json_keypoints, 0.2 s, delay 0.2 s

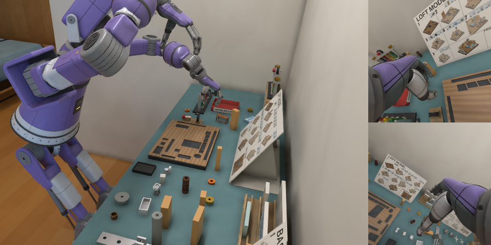R 462 -26 1304, 0 0 -100, 100 0 0, 96, tips 15 -12 123, 21 106 124, 4 106 125, -13 107 122. L 522 365 954, 0 0 -100, -95 -32 0, 39, tips 15 -20 124, 24 -74 125, 7 -74 125, -10 -40 66. Base. Camera 721 -963 1552, -21 86 -47, 96 27 6
{"right": {"points": [462.0, -26.0, 1424.3, 404.0, -26.0, 1304.3, 520.0, -26.0, 1304.3], "thumb": [14.9, -12.0, 123.1], "index": [21.1, 105.6, 124.2], "middle": [3.9, 106.3, 125.3], "ring": [-12.5, 106.7, 121.6]}, "left": {"points": [522.1, 364.8, 1074.0, 493.8, 355.8, 954.1, 549.8, 374.7, 954.0], "thumb": [15.3, -20.1, 124.1], "index": [23.8, -73.9, 125.4], "middle": [6.7, -74.3, 125.3], "ring": [-9.8, -40.5, 65.8]}, "base": [0.0, 0.0, 0.000]}

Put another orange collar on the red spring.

{"right": {"points": [461.9, -26.0, 1424.0, 403.9, -25.9, 1304.0, 519.9, -25.9, 1304.0]}, "left": {"points": [550.4, 248.3, 1071.6, 521.3, 241.6, 951.7, 579.0, 254.9, 951.6], "thumb": [14.6, -20.4, 124.1], "index": [23.8, -74.2, 125.4], "middle": [6.7, -73.8, 125.2], "ring": [-9.8, -40.7, 65.0]}, "base": [0.0, 0.1, 0.000]}
